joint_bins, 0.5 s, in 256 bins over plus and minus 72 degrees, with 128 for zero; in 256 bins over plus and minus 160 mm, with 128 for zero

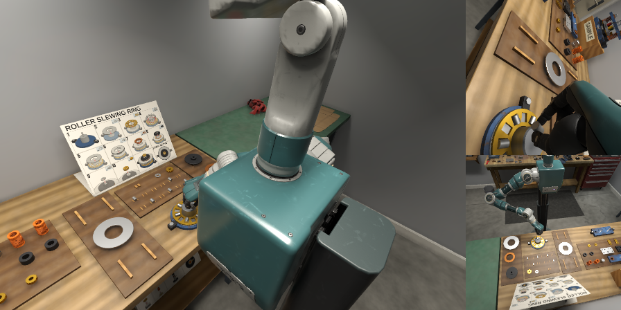R joints 19 65 -50 135 42 -48 -12, 376 -118 100, 30 -10 -95, 33 94 0, 2, tips 15 34 124, 16 59 126, 7 44 66, -10 42 59, -22 40 54. Torso joints 820. Base. Camera -78 294 757, 49 -66 -57, -75 -65 11

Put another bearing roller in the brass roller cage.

121 124 124 120 118 137 127 0 128 128 128 128 128 128 128 128 128 128 128 128 128 128 128 128 128 128 128
